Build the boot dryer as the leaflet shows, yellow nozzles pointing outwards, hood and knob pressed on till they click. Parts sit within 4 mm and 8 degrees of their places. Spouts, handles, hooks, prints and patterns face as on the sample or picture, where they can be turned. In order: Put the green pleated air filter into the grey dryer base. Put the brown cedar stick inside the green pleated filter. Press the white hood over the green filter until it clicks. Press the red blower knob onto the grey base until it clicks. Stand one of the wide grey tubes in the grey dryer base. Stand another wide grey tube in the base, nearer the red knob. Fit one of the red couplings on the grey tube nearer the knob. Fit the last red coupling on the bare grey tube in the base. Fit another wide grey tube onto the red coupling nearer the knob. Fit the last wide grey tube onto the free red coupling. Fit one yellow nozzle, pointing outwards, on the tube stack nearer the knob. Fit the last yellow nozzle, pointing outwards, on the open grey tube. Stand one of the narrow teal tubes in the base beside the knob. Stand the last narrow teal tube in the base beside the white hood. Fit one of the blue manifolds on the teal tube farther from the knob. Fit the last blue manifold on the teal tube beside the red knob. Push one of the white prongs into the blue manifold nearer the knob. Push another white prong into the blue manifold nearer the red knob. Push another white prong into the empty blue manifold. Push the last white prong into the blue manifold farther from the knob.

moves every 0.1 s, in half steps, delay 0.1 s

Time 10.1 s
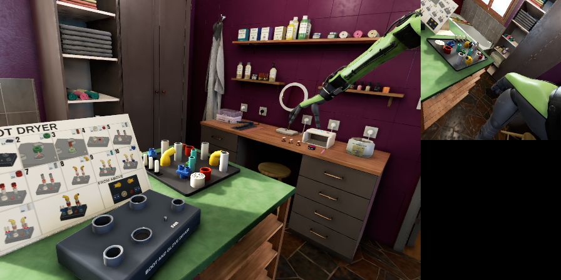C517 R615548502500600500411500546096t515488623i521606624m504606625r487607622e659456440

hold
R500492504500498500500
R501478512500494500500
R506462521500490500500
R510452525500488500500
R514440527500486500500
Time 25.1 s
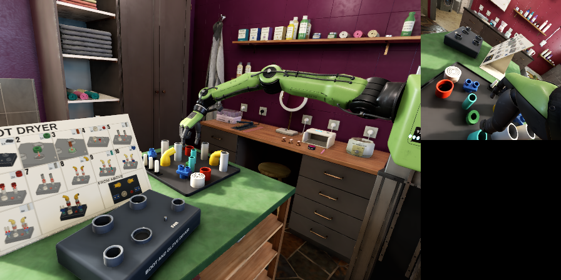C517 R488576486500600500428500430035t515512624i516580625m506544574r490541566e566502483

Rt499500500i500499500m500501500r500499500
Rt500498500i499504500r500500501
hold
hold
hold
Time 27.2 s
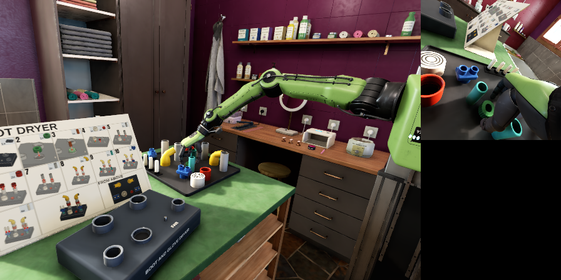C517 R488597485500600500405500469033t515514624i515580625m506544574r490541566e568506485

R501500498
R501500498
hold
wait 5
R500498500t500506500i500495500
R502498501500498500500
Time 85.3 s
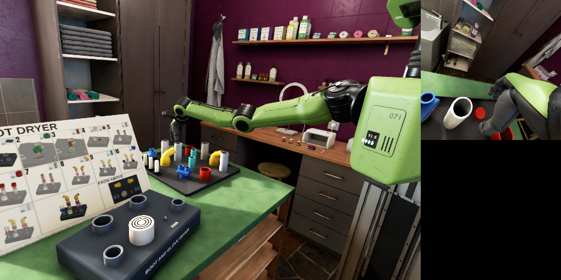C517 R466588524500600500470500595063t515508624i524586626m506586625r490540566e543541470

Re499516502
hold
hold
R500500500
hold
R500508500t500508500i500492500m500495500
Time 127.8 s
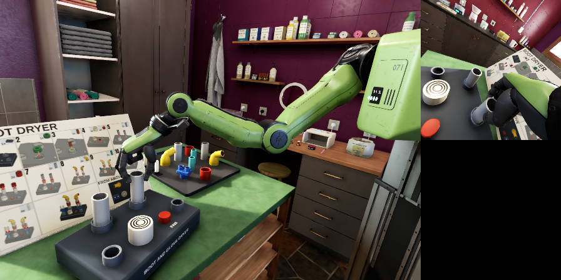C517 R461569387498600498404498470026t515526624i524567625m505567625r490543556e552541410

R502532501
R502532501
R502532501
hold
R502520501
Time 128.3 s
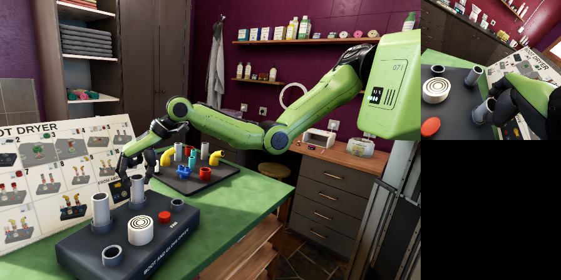C517 R461571387498600498404498470026t514526624i524567625m505567625r490543556e553542411

R502512501
R500508500t504532488
R500506500
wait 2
Rt502517496i498492498m501492498
R500504500t500501500i500500501m500499500
Rt500499500i500501500m500501500
Rt500498500i500502500m499503500
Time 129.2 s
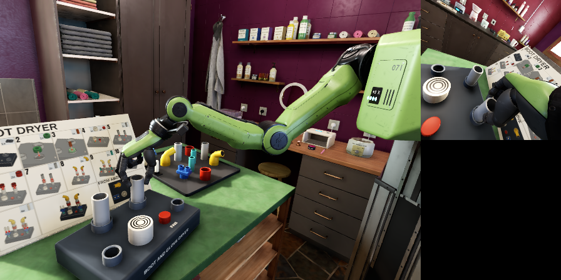C517 R461571387499600499404499470028t515525625i524568625m506568625r490543556e552542410

R502504501t500497499i500504499m500504499
Rt500492500i500508500m500508500r500499502
Ri500509500m501507500r500498506
Rt500495500i500504500m501504500r500497507
R500496500t501497500i500502500m501503500r500498506
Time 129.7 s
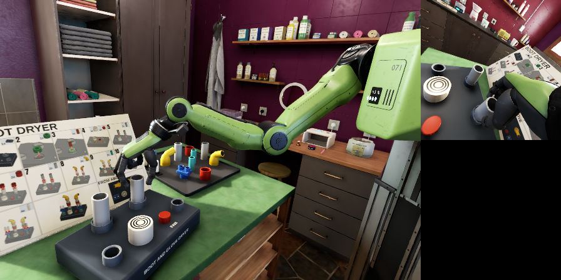C517 R461572387499600499404499470043t514518625i524576625m505576625r490542558e553542411

R500480500t501493500i499506500m500507500r500500504
R501462503r500500503
R504448515500504500500
R512448535501508498500
R521462562501516498500
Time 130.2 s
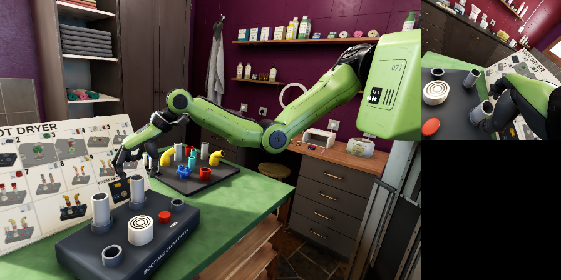C517 R461565388499600499404499471058t515510625i523583625m506583625r490540565e552541411

R530480584501522498500
R537494592498528499500
R541498594498530499500
R546506592501530498500
R549510591501530498500
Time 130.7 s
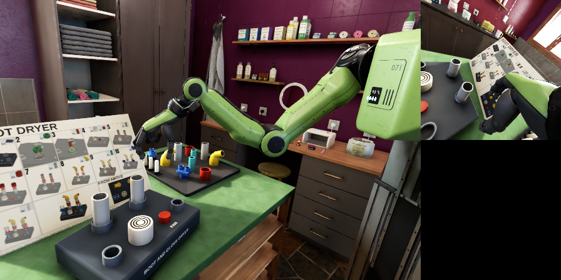C517 R469560408500600498400499492059t515510625i523583625m506584625r490540566e556548422

R550516589500532500500
R551520587500534500500
R554524585501532498500
R556526581501532498500
R557532579501534498500
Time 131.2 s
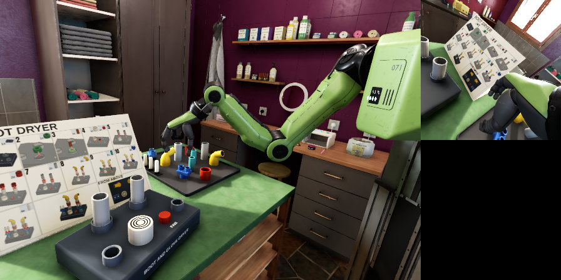C517 R483564431499600498402500521059t515510625i523583625m506584625r490540566e567557438

R558536577501534498500
R560540574503532499500
R558540568503530499500
R552542561501528498500
R546544552501524498500
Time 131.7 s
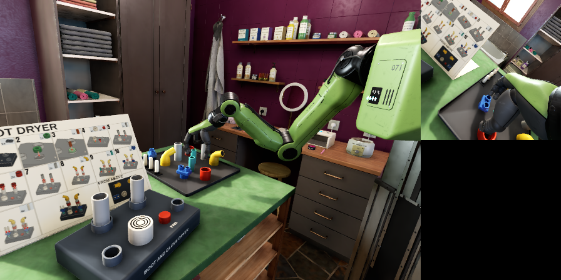C517 R499573451499600499413500549059t515510625i523583625m506584625r490540566e583561455

R535546537501514498500
R522544524501506498500
R510538512500500500500
R503530504500496500500
R500516500
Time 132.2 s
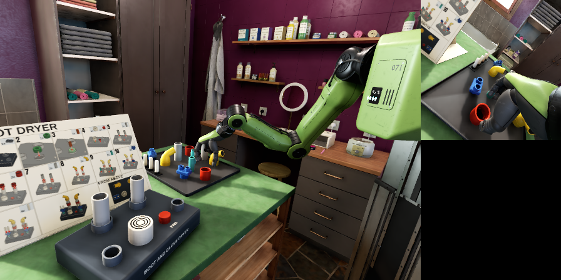C517 R507585459500600500419500559059t515510625i523583625m506584625r490540566e594562463

hold
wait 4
R499498497
hold
hold
R500500500
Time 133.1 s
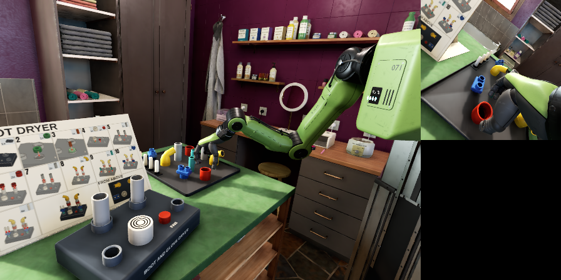C517 R506587459500600500418500557059t515510625i523583625m506584625r490540566e595563462

hold
R500508500
R499524502500496500500
R499534502500494500500
R500532500500494500500
R501528498500496500500
R500522500500496500500
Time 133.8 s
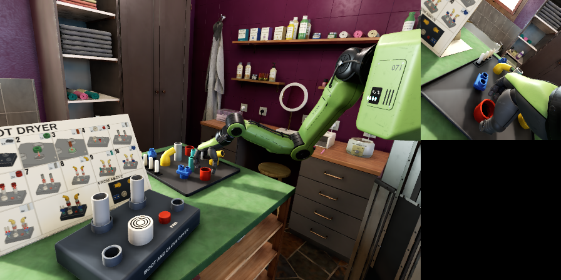C517 R506592459500600500416500555059t515510625i523583625m506584625r490540566e597563462

R500514500
hold
hold
hold
R502500501t500506500i500495500m500495500
R503500499
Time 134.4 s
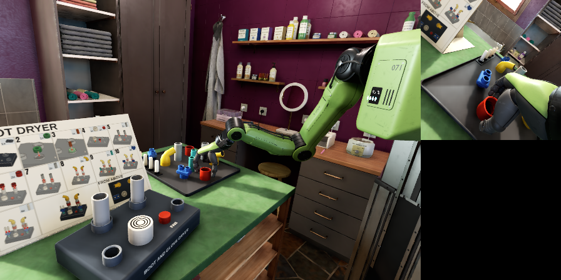C517 R506596459500600500415500553058t515510625i523583625m506583625r490540566e598564461

Rt500506500i500495500
Rt500504500i500495500m500495500
Rt500504500
Rt500504500i500496500m500495500
R500500500t500504500i500496500m500496500
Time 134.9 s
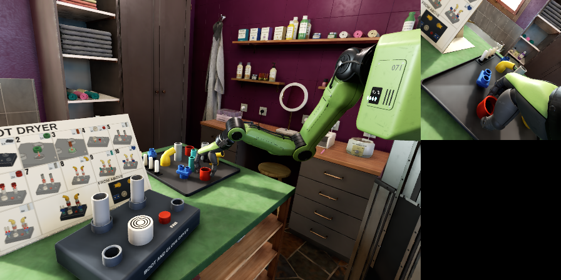C517 R507596459500600500415500553043t515518625i523575625m506576625r490540566e599564461

Rt500504500i500496500m500496500
Rt500501499i500501500m501500500
Rt500513497i500496499m500495498r500500499
Rt502525494i499490498m500490497r500500497
Rt503532490i499484497m499484495
R500496500r500500497
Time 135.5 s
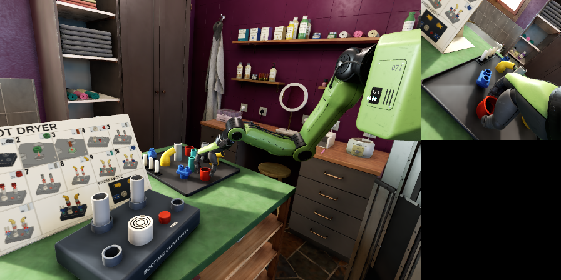C517 R507596459500600500415500553038t515521624i524574625m506574625r490540565e599564461

R500480500500502500500t503531490i498483496m500483495r500500497
R499462497500506500500
R492446489r500500497
R480440477500498500500
R462446455498486499500r500501497
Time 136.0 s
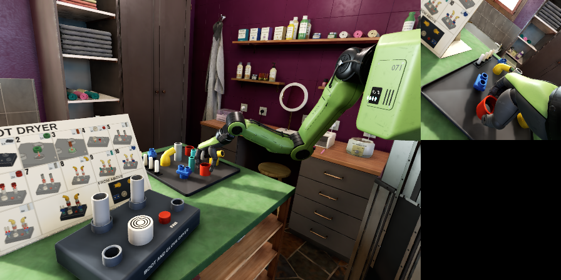C517 R506589458500600500417500556036t516522624i524573625m506573625r490540560e596563461

R447456436498474499500
R440462428498468499500
R439464425499468502500r500501499
R440466422499468502500
R443466421499468502500
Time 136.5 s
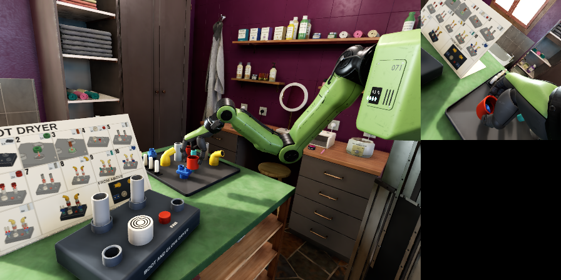C517 R493577443501600499407501537036t516522624i524573625m506573625r490541557e580562448

R444464419500468500500m499484494r500501499
R445466417500468500500
R448466416499470502500
R449466417499470502500
R452464416499470502500
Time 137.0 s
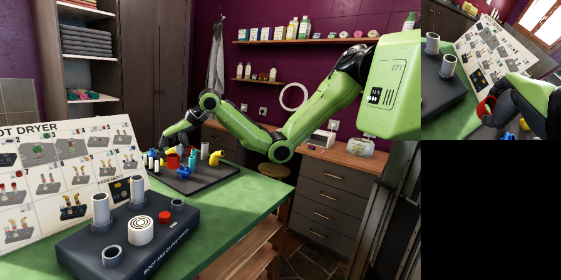C517 R478568422501600498400501508036t516522624i523573625m506572625r490543556e565556431

R454464413500470500500
R456466412500472500500
R460466414501472503500
R466466419501476503500
R474470427499478502500
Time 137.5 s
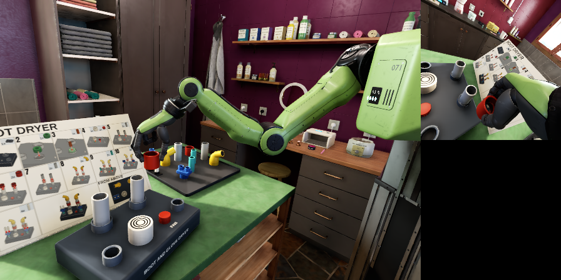C517 R466559400501600499402501481036t516522624i523573625m505572625r490543556e553544417

R480488441499484502500
R487508458500488500500
R493520479
R499524493
R500516500499500502500
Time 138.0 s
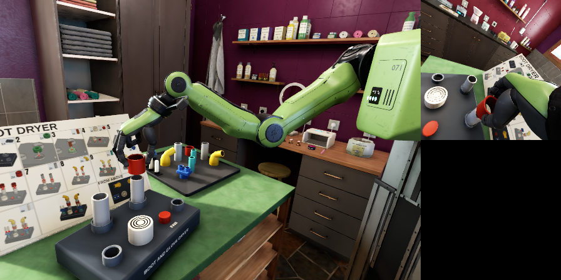C517 R460557387501600500405501468036t516522624i523573625m505572625r490543556e548536410

hold
R500500500
hold
Rt501531490
hold
